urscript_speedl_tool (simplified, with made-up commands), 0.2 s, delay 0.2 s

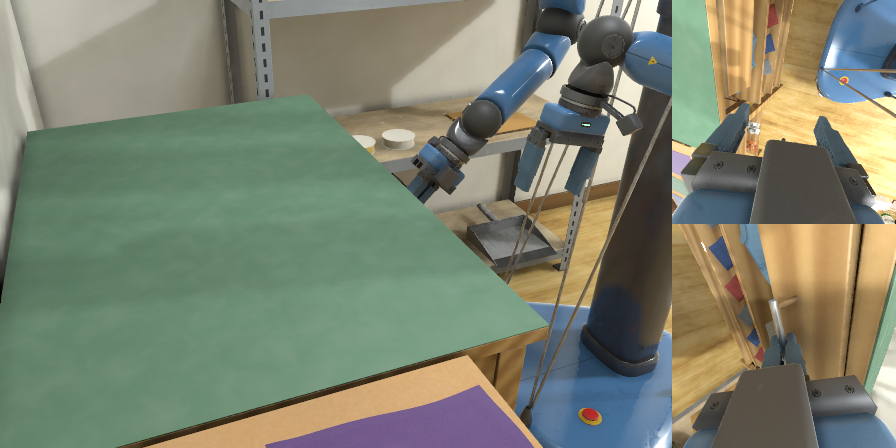R 130 599 1092, -65 72 -24, -68 -69 -25, 10. L 333 449 889, -23 97 -8, 91 25 34, 94. Base. Camera 1312, -1 50 86, 100 2 0

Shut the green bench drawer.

right: speedl(in_tool([-0.002, 0.017, 0.013, -0.02, 0.01, -0.01]), a=5)
right: rq_move(254)
left: speedl(in_tool([0.000, 0.000, 0.000, 0.00, 0.00, 0.00]), a=5)
left: rq_move(0)
set_base([0.000, 0.000, 0.00])
